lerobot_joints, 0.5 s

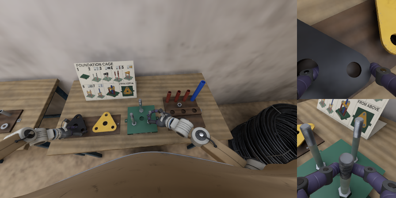R joints -4 16 -38 96 -10 -24 101, 371 -43 153, 61 57 -55, 68 -73 -1, 13, tips 0 -16 145, 0 14 145. L joints 21 47 -57 46 -29 17 133, 356 433 22, 38 -36 -85, -50 -86 14, 63, tips 0 41 146, 0 -38 146. Torso joints 730. Base. Head -5 57. Camera 84 -3 774, 54 -5 -84, -9 -100 0
{"right_j1.pos": -3.9, "right_j2.pos": 16.4, "right_j3.pos": -37.5, "right_j4.pos": 95.8, "right_j5.pos": -9.9, "right_j6.pos": -24.4, "right_j7.pos": 101.3, "right_grip.pos": 10, "right_thumb_x.pos": 0.0, "right_thumb_y.pos": -15.8, "right_thumb_z.pos": 144.7, "right_index_x.pos": 0.0, "right_index_y.pos": 13.6, "right_index_z.pos": 144.9, "left_j1.pos": 21.3, "left_j2.pos": 47.1, "left_j3.pos": -56.6, "left_j4.pos": 46.0, "left_j5.pos": -29.3, "left_j6.pos": 16.8, "left_j7.pos": 133.1, "left_grip.pos": 50, "left_thumb_x.pos": 0.0, "left_thumb_y.pos": 41.2, "left_thumb_z.pos": 145.9, "left_index_x.pos": 0.0, "left_index_y.pos": -38.4, "left_index_z.pos": 146.3, "t1.pos": 730.3, "forward.pos": 0.0, "left.pos": 0.0, "turn_left.pos": 0.0, "pan.pos": -5.0, "tilt.pos": 57.1}

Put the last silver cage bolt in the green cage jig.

{"right_j1.pos": -3.7, "right_j2.pos": 15.9, "right_j3.pos": -37.6, "right_j4.pos": 93.2, "right_j5.pos": -9.6, "right_j6.pos": -22.3, "right_j7.pos": 100.6, "right_grip.pos": 0, "right_thumb_x.pos": 0.0, "right_thumb_y.pos": 9.7, "right_thumb_z.pos": 130.9, "right_index_x.pos": 0.0, "right_index_y.pos": -22.4, "right_index_z.pos": 122.0, "left_j1.pos": 20.9, "left_j2.pos": 47.4, "left_j3.pos": -56.3, "left_j4.pos": 46.9, "left_j5.pos": -28.9, "left_j6.pos": 16.3, "left_j7.pos": 133.1, "left_grip.pos": 38, "left_thumb_x.pos": 0.0, "left_thumb_y.pos": 18.0, "left_thumb_z.pos": 140.9, "left_index_x.pos": 0.0, "left_index_y.pos": -5.3, "left_index_z.pos": 137.7, "t1.pos": 730.5, "forward.pos": 0.1, "left.pos": 0.0, "turn_left.pos": 0.0, "pan.pos": -5.1, "tilt.pos": 57.0}
